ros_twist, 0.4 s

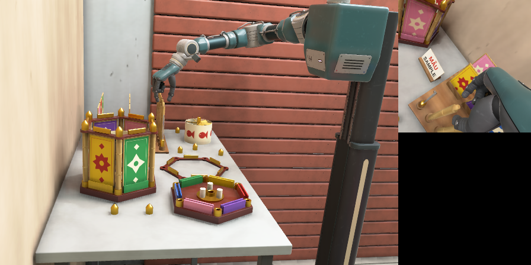R 549 -336 196, 0 0 -100, 92 40 1, 21, tips 15 22 124, 15 72 126, 7 44 74, -10 40 66, -22 39 60. Base. Camera 666 1198 514, -17 -95 -28, -99 15 7

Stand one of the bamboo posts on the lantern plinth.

twist: {linear: {x: 0.002, y: 0.001, z: -0.028}, angular: {x: -0.01, y: 0.00, z: -0.01}}
gripper: {position: 0.015}
thumb: {thumb_x: 0.000, thumb_y: 0.010, thumb_z: 0.000}
index: {index_x: 0.000, index_y: -0.015, index_z: 0.000}
middle: {middle_x: 0.000, middle_y: 0.000, middle_z: 0.000}
ring: {ring_x: 0.000, ring_y: 0.000, ring_z: 0.000}
little: {little_x: 0.000, little_y: 0.000, little_z: 0.000}
cmd_vel: {linear: {x: 0.000, y: 0.000}, angular: {z: 0.000}}
